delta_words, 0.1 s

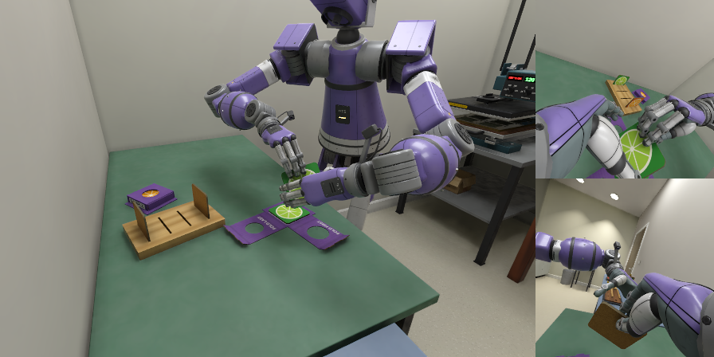R 78 298 661, 40 80 -44, 8 -51 -86, 1, tips 15 38 125, 22 53 126, 4 54 124, -12 52 122. L 94 305 611, -12 43 90, 94 -24 24, 96, tips 15 16 122, 21 -109 122, 4 -109 124, -13 -110 120. Base. Camera 491, 0 44 90, 100 0 0

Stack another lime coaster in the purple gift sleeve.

R right 0 tipaway 0 close 1t501510497i499493497m500500500r500499500 L down 3 away 4 cw 1t500499500m500500500r500500500 B500500500
